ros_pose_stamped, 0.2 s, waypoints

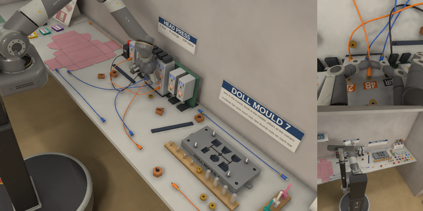R 682 -45 93, 22 20 -96, -14 98 17, 0, tips 0 -13 158, 30 121 160, 0 8 161, -30 126 156. Base. Camera -28 -1224 1107, 42 62 -66, 86 -51 6
pose: {position: {x: 0.6824, y: -0.0453, z: 0.0933}, orientation: {x: -0.059, y: 0.987, z: 0.093, w: 0.117}}
gripper: {position: 0.0000}
thumb: {thumb_x: 0.0000, thumb_y: -0.0126, thumb_z: 0.1584}
index: {index_x: 0.0303, index_y: 0.1209, index_z: 0.1603}
middle: {middle_x: 0.0000, middle_y: 0.0078, middle_z: 0.1609}
ring: {ring_x: -0.0303, ring_y: 0.1259, ring_z: 0.1557}
base: {forward: 0.0000, left: 0.0000, turn_left: 0.000}

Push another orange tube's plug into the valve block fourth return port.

pose: {position: {x: 0.6844, y: -0.0457, z: 0.1020}, orientation: {x: -0.062, y: 0.987, z: 0.098, w: 0.114}}
thumb: {thumb_x: 0.0000, thumb_y: -0.0009, thumb_z: 0.1511}
index: {index_x: 0.0303, index_y: 0.1258, index_z: 0.1549}
middle: {middle_x: 0.0000, middle_y: -0.0102, middle_z: 0.1488}
ring: {ring_x: -0.0303, ring_y: 0.1258, ring_z: 0.1558}
base: {forward: 0.0005, left: 0.0000, turn_left: 0.000}
